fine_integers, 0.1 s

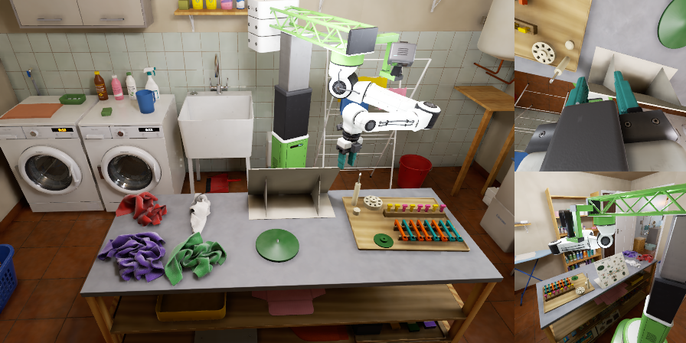R 593 -149 326, 0 0 -100, 4 -100 0, 44. Base. Camera 1477 -1004 1074, -74 37 -56, 44 90 0
59327,-14914,32587,31398,675,23,4364,0,0,0

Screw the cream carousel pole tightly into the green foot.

57796,-10663,30301,31258,3052,22,4364,-4,-1,4
